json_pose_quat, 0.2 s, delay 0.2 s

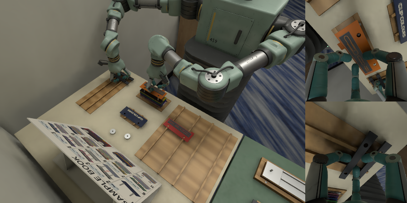R 369 -427 5, -11 -1 -99, -99 -5 11, 27, tips 0 -21 133, 19 11 132, -18 11 132. L 342 -183 72, 7 0 -100, 100 5 7, 26, tips 0 25 133, 15 -11 132, -15 -11 132. Base. Camera 820 204 708, -49 -41 -77, -65 76 1
{"right": {"position": [0.369, -0.427, 0.005], "rotation": [0.041, 0.722, -0.689, -0.038], "gripper": 0.027, "thumb": [0.000, -0.021, 0.133], "index": [0.019, 0.011, 0.132], "middle": [-0.018, 0.011, 0.132]}, "left": {"position": [0.342, -0.183, 0.072], "rotation": [0.026, 0.688, 0.725, 0.025], "gripper": 0.026, "thumb": [0.000, 0.025, 0.133], "index": [0.015, -0.011, 0.132], "middle": [-0.015, -0.011, 0.132]}, "base": [0.000, 0.000, 0.000]}

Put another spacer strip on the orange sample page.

{"right": {"position": [0.368, -0.428, 0.001], "rotation": [0.040, 0.722, -0.689, -0.037], "gripper": 0.006, "thumb": [0.000, -0.017, 0.131], "index": [0.014, 0.009, 0.130], "middle": [-0.014, 0.008, 0.130]}, "left": {"position": [0.342, -0.184, 0.064], "gripper": 0.011, "thumb": [0.000, 0.020, 0.131], "index": [0.013, -0.008, 0.130], "middle": [-0.014, -0.008, 0.130]}}
